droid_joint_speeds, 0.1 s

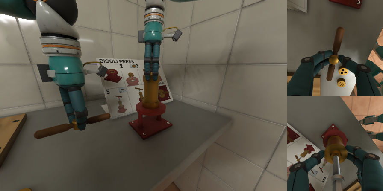R joints 112 39 -70 80 97 -96 -107, 530 -29 199, -2 1 -100, -99 12 2, 51, tips 0 -34 145, 12 34 147, -12 35 146. L joints 101 67 -80 125 -90 80 -57, 402 157 99, 1 0 -100, -72 -69 0, 14, tips 0 15 145, 12 -14 147, -12 -18 146. Torso joints 429. Base. Head 0 17. Camera 196 0 229, 96 0 -30, 0 -100 0

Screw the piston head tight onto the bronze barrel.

[0.11, 0.04, -0.20, -0.01, 0.13, 0.14, 0.50, 0.72, 0.000, 0.018, 0.003, 0.000, -0.020, 0.005, 0.000, -0.019, -0.003, -0.01, 0.00, 0.00, 0.00, 0.00, 0.00, 0.00, 1.00, 0.000, 0.000, 0.000, 0.000, 0.000, 0.000, 0.000, 0.000, 0.000, 0.001, 0.000, 0.000, 0.00, 0.00, 0.00]
